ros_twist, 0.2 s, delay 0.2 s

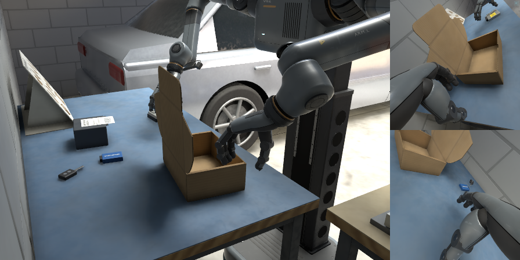R 395 -285 890, 2 1 -100, 88 47 2, 96, tips 17 -26 115, 31 121 114, 6 122 114, -20 123 111. L 527 316 960, 4 -8 -100, -46 88 -9, 51, tips 17 -13 123, 27 -81 125, 6 -81 124, -16 -81 121. Base. Camera 975 833 1306, -49 -79 -38, -85 53 -1

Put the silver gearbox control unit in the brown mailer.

right_twist: {linear: {x: -0.060, y: -0.220, z: -0.033}, angular: {x: 0.01, y: 0.01, z: -0.75}}
right_gripper: {position: 0.096}
right_thumb: {thumb_x: 0.000, thumb_y: 0.000, thumb_z: 0.000}
right_index: {index_x: 0.000, index_y: 0.000, index_z: 0.000}
right_middle: {middle_x: 0.000, middle_y: 0.000, middle_z: 0.000}
right_ring: {ring_x: 0.000, ring_y: 0.000, ring_z: 0.000}
left_twist: {linear: {x: 0.000, y: 0.000, z: 0.000}, angular: {x: 0.00, y: 0.00, z: 0.00}}
left_gripper: {position: 0.052}
left_thumb: {thumb_x: 0.000, thumb_y: 0.000, thumb_z: 0.000}
left_index: {index_x: 0.000, index_y: 0.000, index_z: 0.000}
left_middle: {middle_x: 0.000, middle_y: 0.000, middle_z: 0.000}
left_ring: {ring_x: 0.000, ring_y: 0.000, ring_z: 0.000}
cmd_vel: {linear: {x: 0.000, y: 0.000}, angular: {z: 0.00}}
